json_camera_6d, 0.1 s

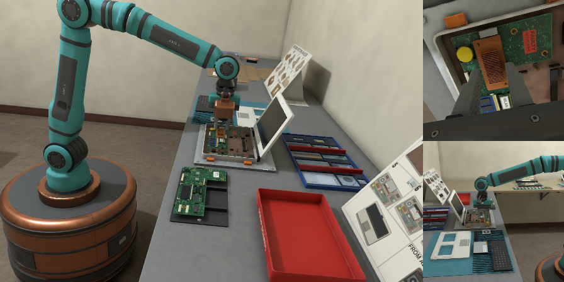R 38 -58 1167, -9 90 43, 100 10 0, 31. Camera 478, 9 -90 -43
{"arm": {"position": [0.038, -0.058, 1.167], "rotation": [0.040, -0.424, 0.905, 0.995, 0.098, 0.001], "gripper": 0.031}}

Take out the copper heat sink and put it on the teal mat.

{"arm": {"position": [0.036, -0.043, 1.173], "rotation": [0.041, -0.424, 0.905, 0.995, 0.098, 0.000], "gripper": 0.031}}
